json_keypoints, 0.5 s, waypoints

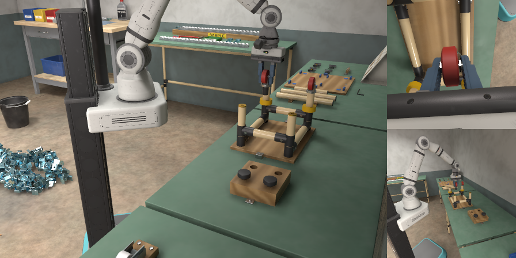R 525 -186 242, -1 1 -100, -76 65 1, 29. Base. Camera 26 -1390 614, 17 90 -40, 98 -19 -2
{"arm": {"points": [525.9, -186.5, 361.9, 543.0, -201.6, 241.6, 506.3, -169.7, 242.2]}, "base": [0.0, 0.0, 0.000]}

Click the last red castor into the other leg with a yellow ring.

{"arm": {"points": [609.4, -22.3, 366.9, 622.9, -34.8, 246.7, 593.0, -9.2, 247.1]}, "base": [0.2, 0.0, 0.000]}
